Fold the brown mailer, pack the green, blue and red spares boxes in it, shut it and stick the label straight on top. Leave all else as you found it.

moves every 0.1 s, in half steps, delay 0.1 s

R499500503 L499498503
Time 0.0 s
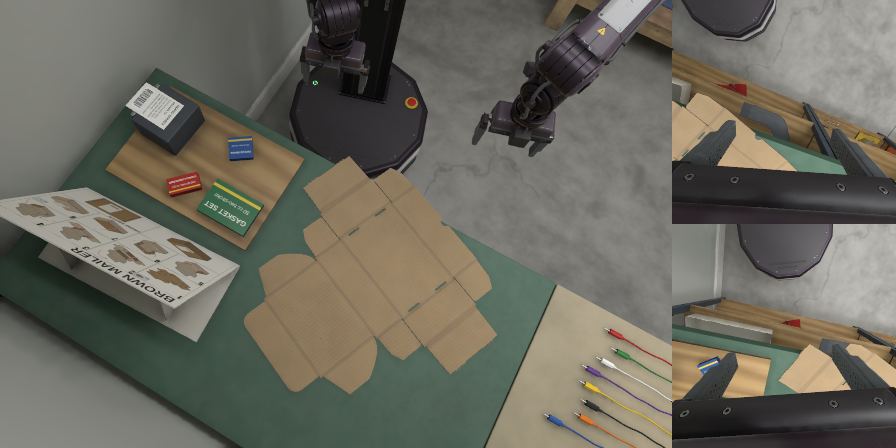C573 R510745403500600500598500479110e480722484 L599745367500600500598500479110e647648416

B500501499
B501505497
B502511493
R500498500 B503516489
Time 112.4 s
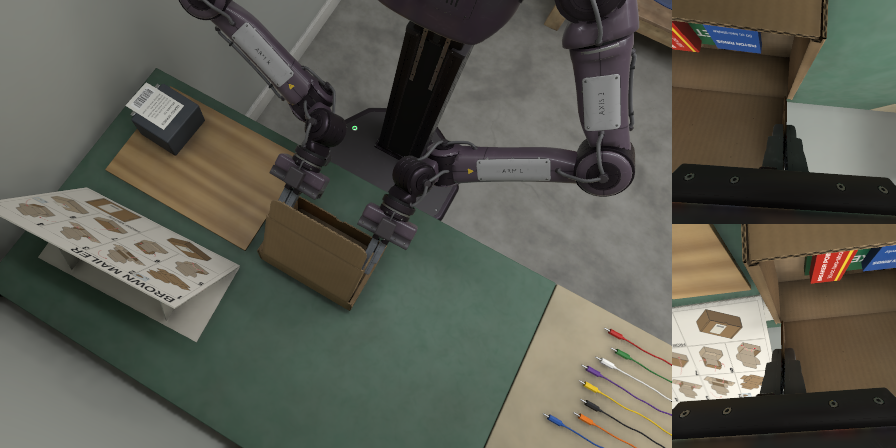C573 R481761330454545424585499448002e452695419 L526761303457545422588501452002e628705341

R510520517468498520500e565580526 L510522515469502517500
R506514515477500515500e551570550 L507514512477502513500
R503508510487500510500e529540539 L505508509488500507500e489520522
L500502504497500502500e499510514
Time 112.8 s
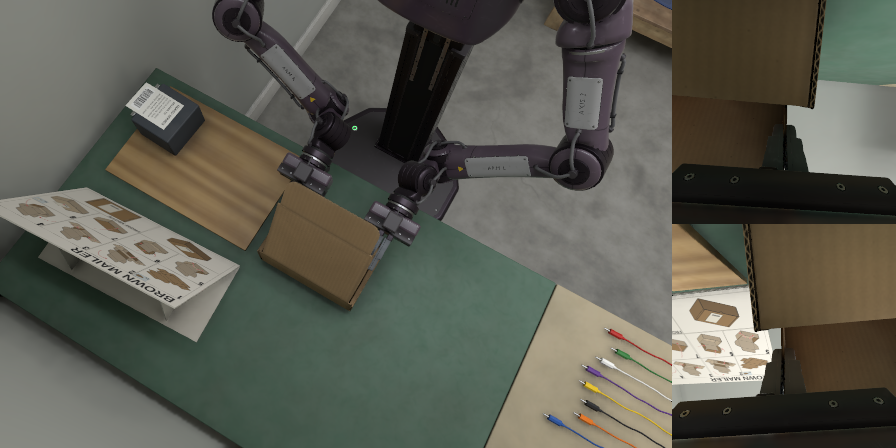C573 R482765332451520415587500450002e464710422 L528765306451519415587500450002e622712347

L500500500500500500500e500502504
hold
L501498502
hold
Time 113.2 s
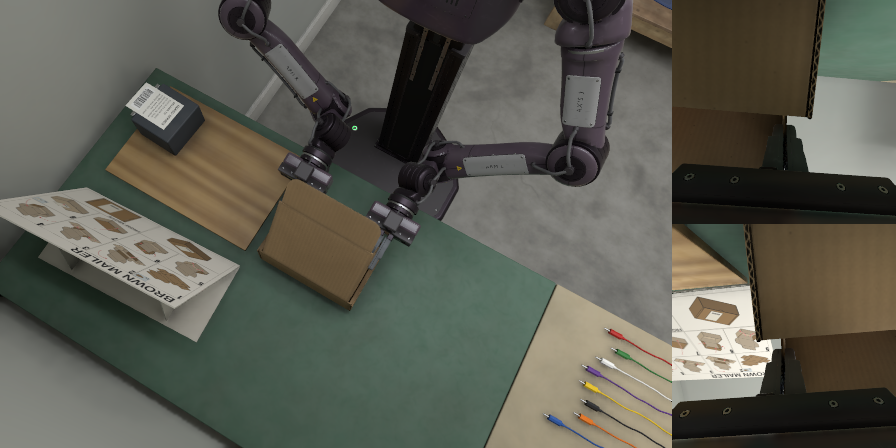C573 R482766333451518415587500450002e466711424 L528766306451517415586500450002e622713349

hold
R499498503
L501496502
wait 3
L501498502500500500522
hold
hold
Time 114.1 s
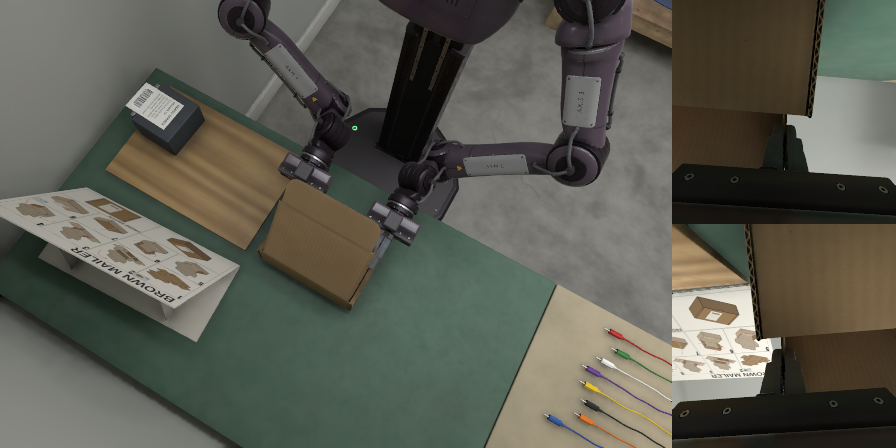C573 R482765333451518415587500450002e466711424 L529765306450517415586500450002e622713349

hold
hold
hold
hold
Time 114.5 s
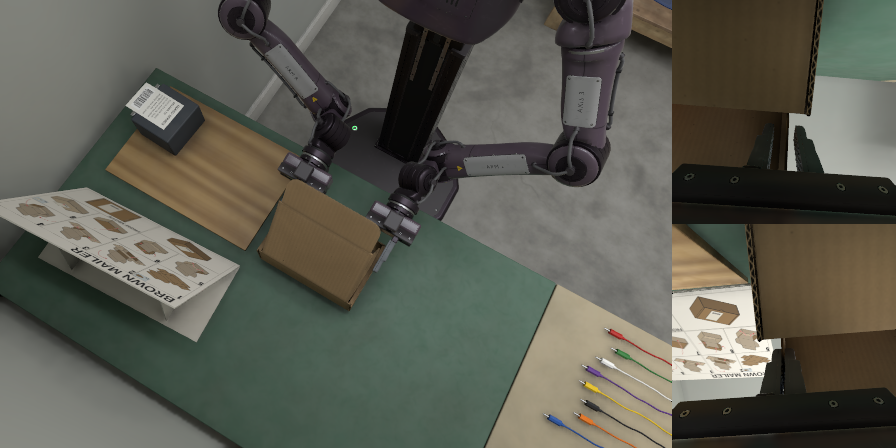C573 R482766333451518415587500450002e466711424 L529765306451517415586500450024e622713348

hold
L509496516
L522492540e524512528
L531480551500504496540e547508536
L535462547499510489540e565488523
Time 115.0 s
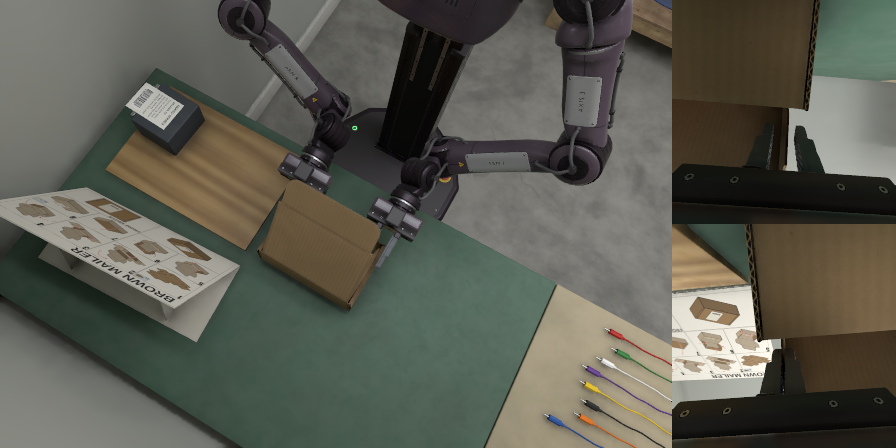C573 R482766333451518415587500450002e466711424 L531765310451518415586500450024e625714351

L531438524496520477540e583456497
L523416496494534464537e595412461
L516400480494544456500
L512396477493546451500
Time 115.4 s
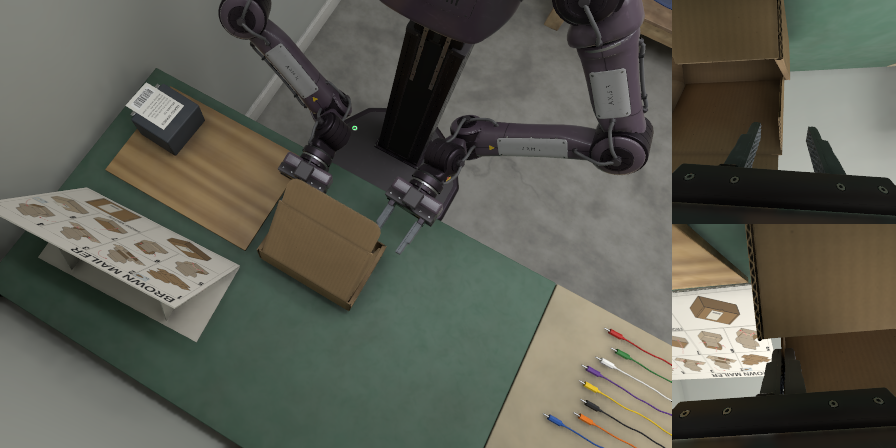C573 R482765333451518415587500450002e466711424 L537752315442525423576485437060e642704350

R501498502 L506406483494542453500
L500424488496538459500
L494438490496536463500
L488446491496534463500
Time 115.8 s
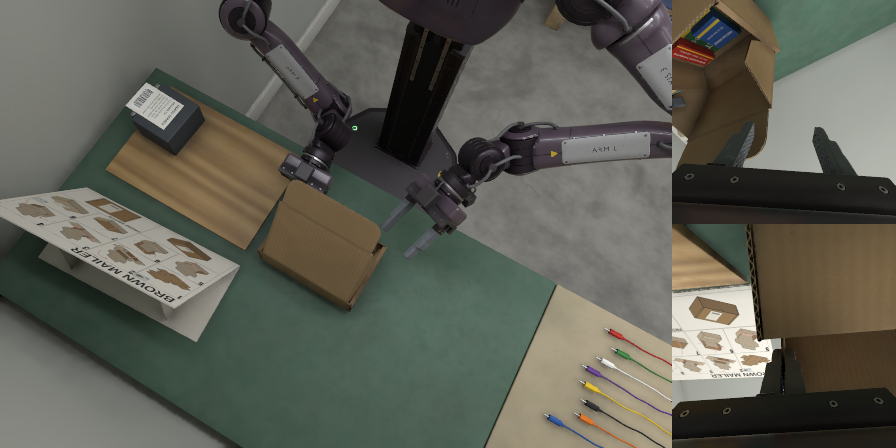C573 R482765333451518415587500450002e466711423 L538732310432544442544460419068e658675343

L483452489496532463500
L478456489496532463500e471480464
L468458488496536459500e445492442
L460458490495540455500
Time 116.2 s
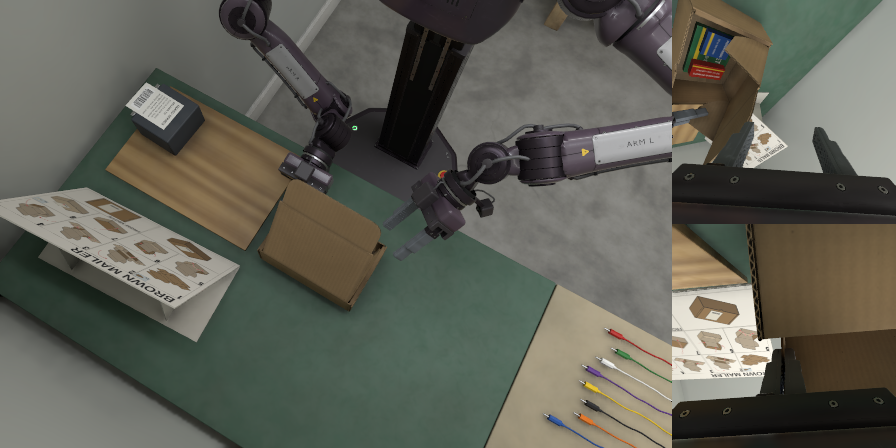C573 R482765333451518415587501450002e466711423 L535722308433560457511450414068e658666339

L457464492495540455500
L456474495495538455500
L463498500497530463500
L474528507500518475500
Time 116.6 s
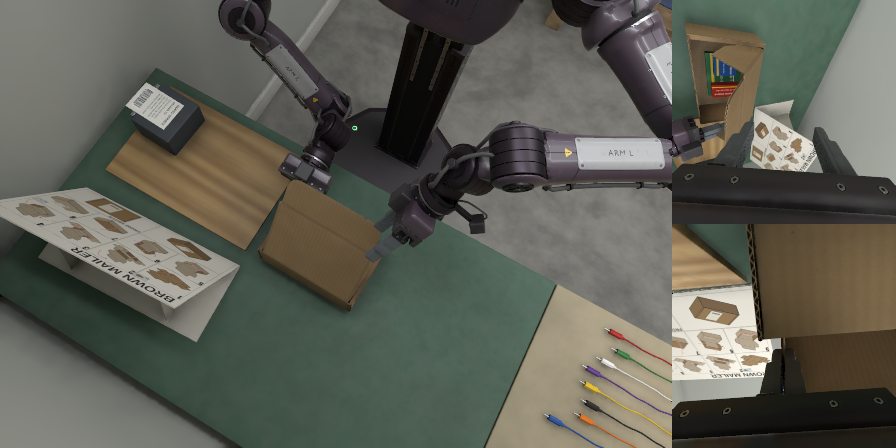C573 R482766333451518415587501450002e466711424 L526714305445579472469450419068e637665324

L488552516503510485500
L497562520503504494500
L507558526505500497500
L516546532505500497500
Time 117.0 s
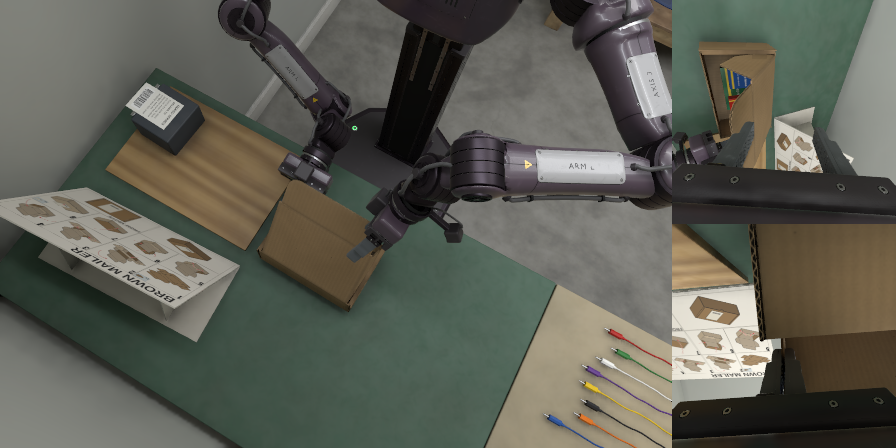C573 R482766333450518415586501450002e466712423 L522723307454586478455456422068e628668321

L518540533505500497500
L517546530505500497500
L510552522507500496500
L504556511510500494500e491514500
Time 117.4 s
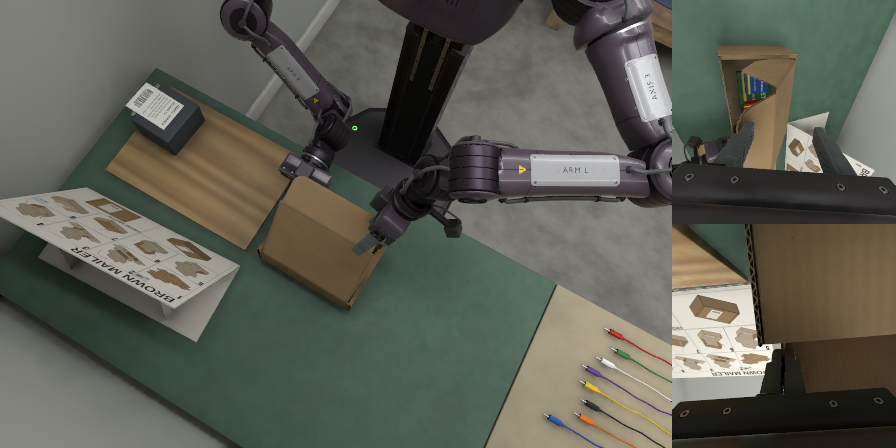C573 R482766333450516415586501450002e466712423 L525733313456588482454460421067e630671322

L498556501510500494500e483514498
L493554492510500494500e473516497
L490550487512498493500
L490546483512498493500
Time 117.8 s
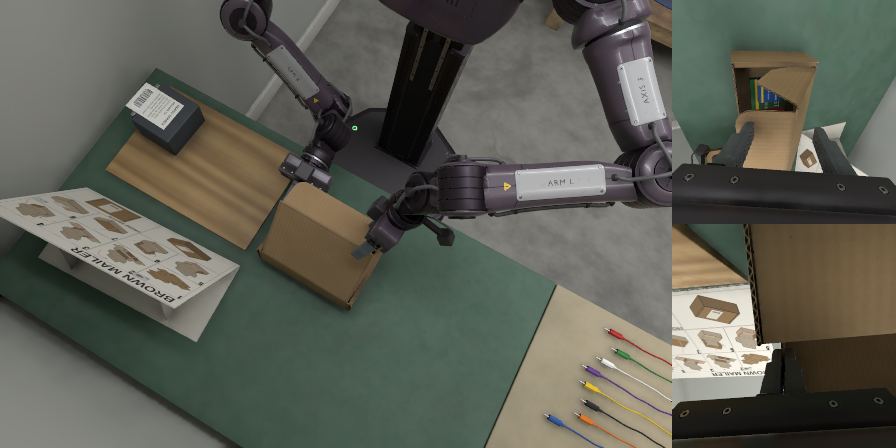C573 R482766333450517415586501450002e466712423 L525744314460591489452469418068e627674322

L491540484509500495500
L494530490507500496472
L497518495
L499508498
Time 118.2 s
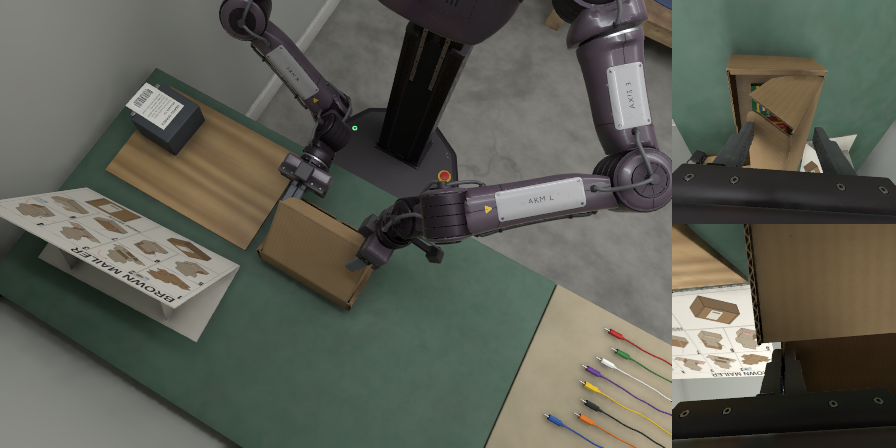C573 R482766333450517415586501450002e466712423 L523752310464593497451478415068e621677321

hold
hold
hold
hold
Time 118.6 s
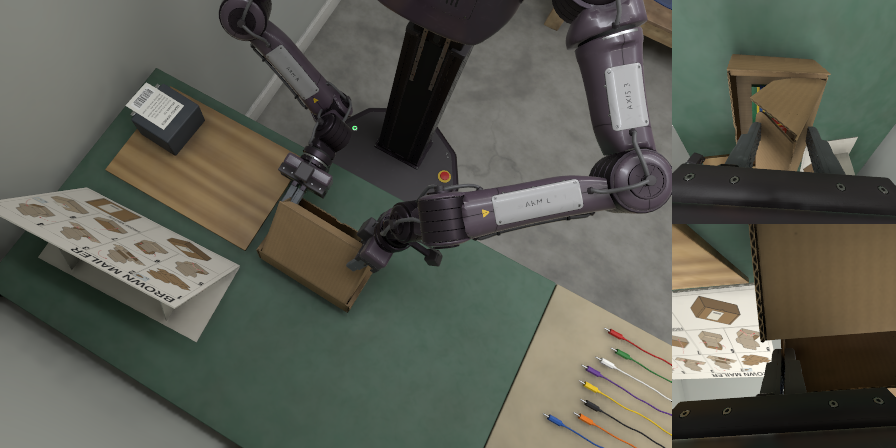C573 R482766333450518415586501449002e466712423 L523753309464593496452478415044e621677321

hold
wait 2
R501498502498500501522
hold
hold
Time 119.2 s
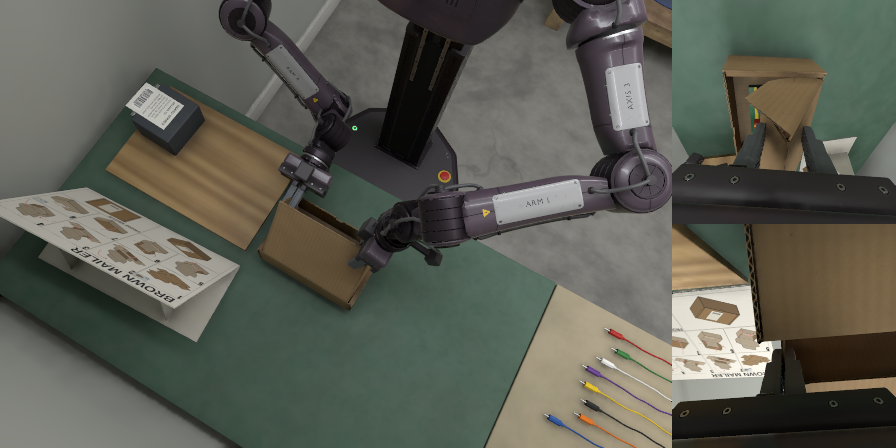C573 R482766333450518415586501450002e466712424 L523753309464593496452478415041e621677321

hold
R499498503
hold
R501498506
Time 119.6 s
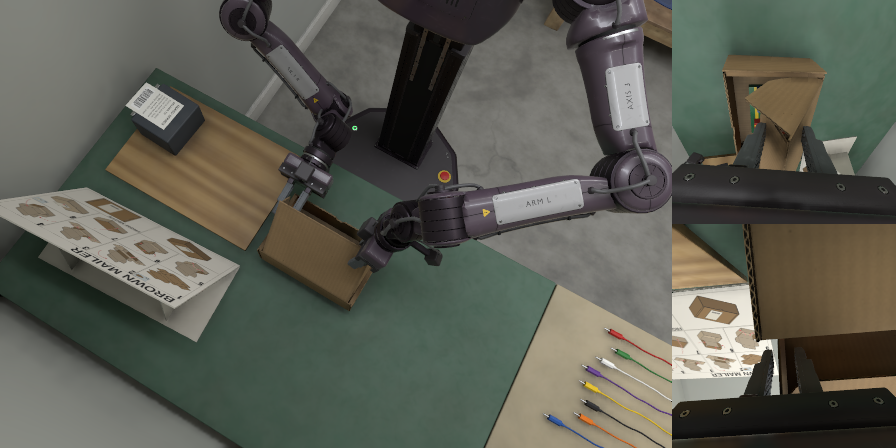C573 R482765333450517415586501450024e466712423 L523753310464593496452477415041e621677321

R511496519e503514530
R519494538501500497500e508526560
R520492557503502496500e510528579
R507488567507506496510e507522587 L501502506
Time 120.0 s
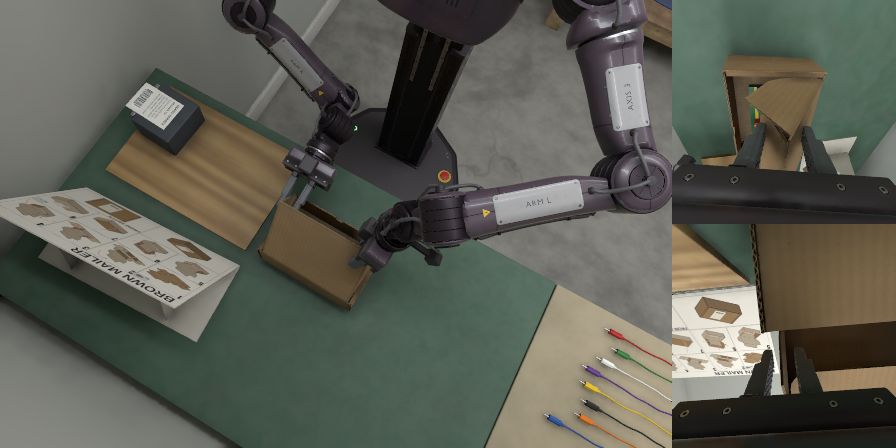C573 R485765338451518415586500450024e467715430 L523753310464593496452478415041e621677321

R468492570521516488500e494506592 L502508508493502504500
R427498570532526480500e481490593 L503514510486502508500
R403500572539532476500e480482591 L506522510479502512500
R394500573540534473500e478476576 L505528513472502516500
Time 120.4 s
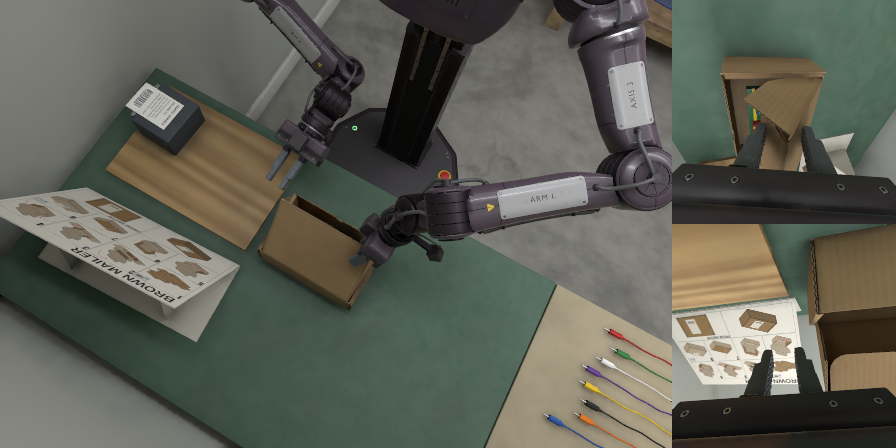C573 R476764353442539428578501438024e466716450 L523755311460591490452469418040e624678322

R391496572533536473500e467464555 L508532514470502517500
R395490570523536476500e456454545 L508532514471500518500
R399484565511538478500e459448550 L508532514473500517500
R404478562501538481500e475448566 L508532514472500516500
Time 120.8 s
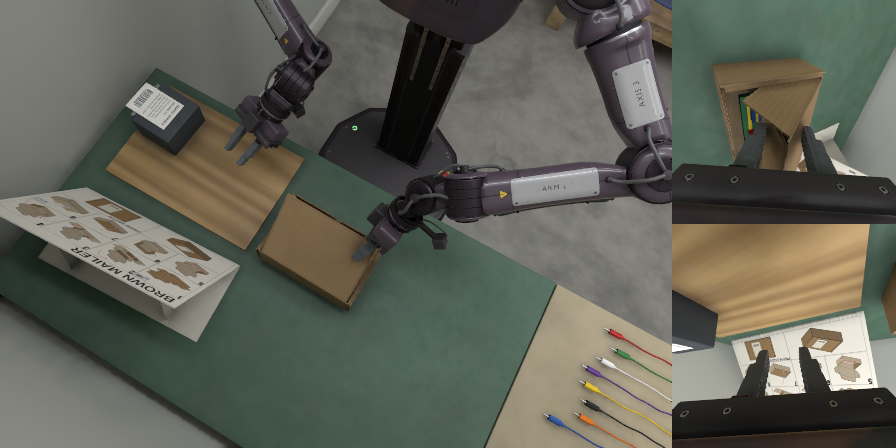C573 R452762369437564456560503420034e459709465 L524761314448581471457446427040e633682327

R412476556491536484500 L506528510474500515500
R418474550484534488500 L508526510476500514500
R421470546478534489500 L508520510484500509500
R419466547474536490500 L507510508503500498500
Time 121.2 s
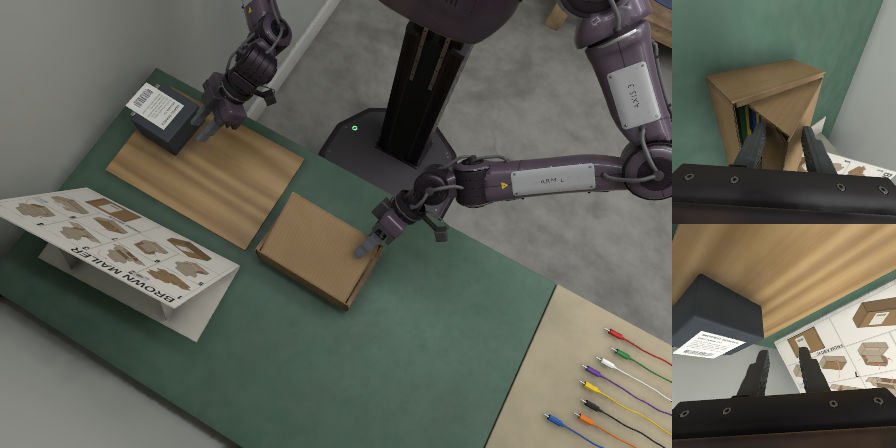C573 R433757380435569468536490407034e458699480 L526767316441568458463430439041e638686331

R415468552470538491500 L506504506521500488500
R415472557463536491500 L505498504528500484500
R420478558458530491500 L505498504530500481505
R432490563454524491500e611530523 L506498506532500480500
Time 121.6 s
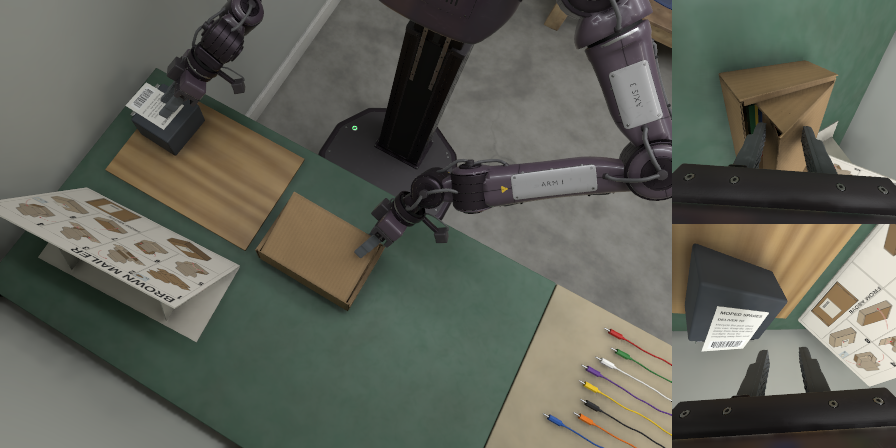C573 R415752392432566469508465407034e477705493 L526767317447578468458443430041e637685331

R445500562449516490500e593514519 L507498508533500482517
R461510561444508490500e578498521 L509500511528498484500
R474520560441500492500e564490520 L510504515522500486529
R487528560437492494500e551490517 L510508515517500489500
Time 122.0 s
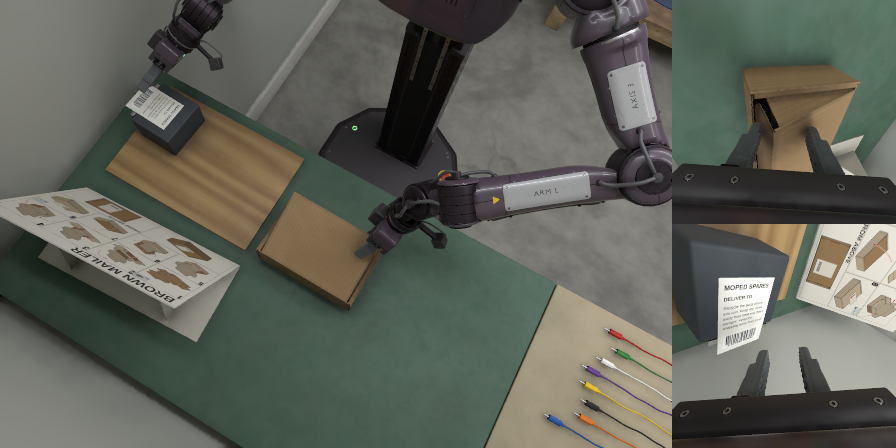C573 R405753405433556451496431428034e499708498 L528767319458590486453465419058e631684327

R496532559433488494500e536496507 L508510514514500492500
R502534561429486496500e518504495 L508520514510500494500
R505532559432486497500 L506528510507500496500
R504524548444488499500 L505532509505502497500
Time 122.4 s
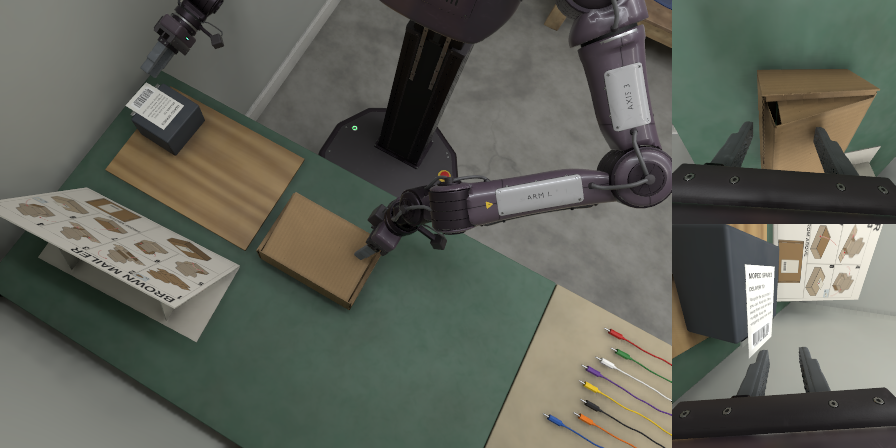C573 R404761419441527424496405470034e507707500 L529770321463593494451475416070e628684326

R502516536461490499500 L503528505505502497500
R502506520478494501500 L502522503
R503500505 L502516503503500498500
R504498500500500500500
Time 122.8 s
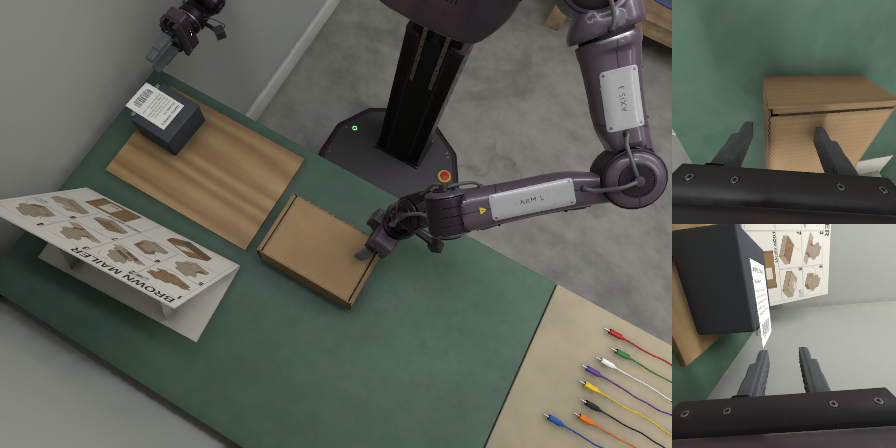C573 R404764425445507416496400495034e504710497 L529776322464593497450478416070e626686327

hold
hold
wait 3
R501498497
hold
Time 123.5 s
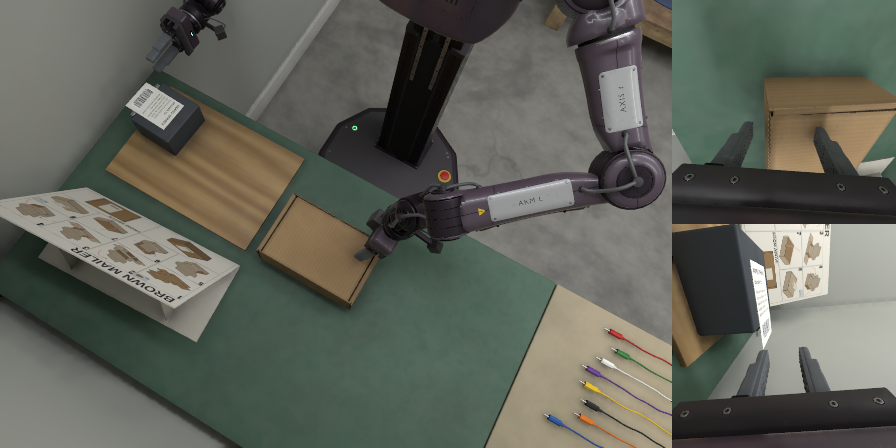C573 R404764425445507417496400494034e504710497 L529776322465593497450479416070e625687327

hold
hold
R497508495
R492520486
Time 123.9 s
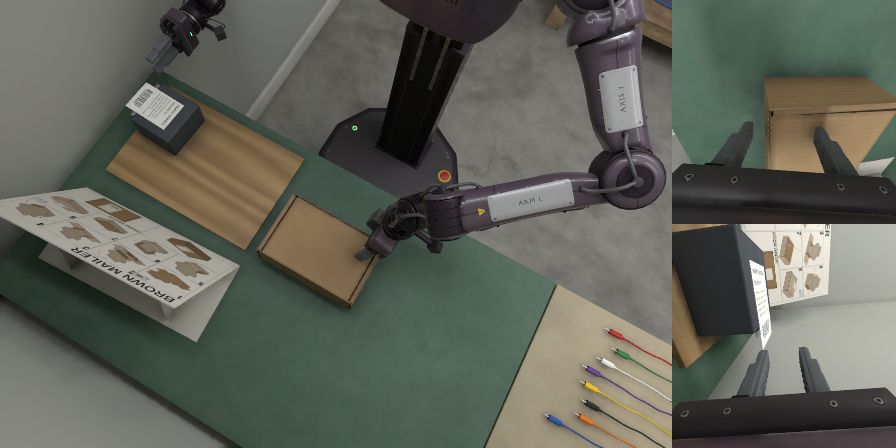C573 R404764425445507417496400494034e504710497 L529776322465593497450479416070e625687327

R485526477
R481528470
R480522468
R481512470 L503502501
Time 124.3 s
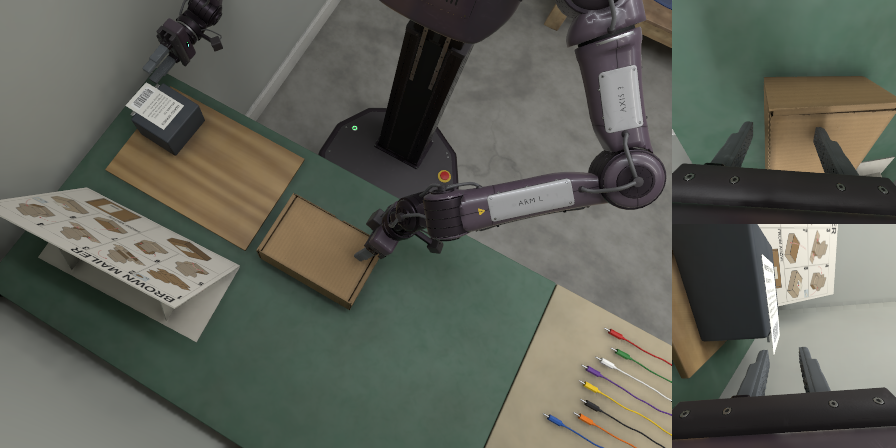C573 R401770420445507417496400494034e499713492 L529776322465593497450479416070e625687327

R485506474
R489502481500500500466
hold
R501500497
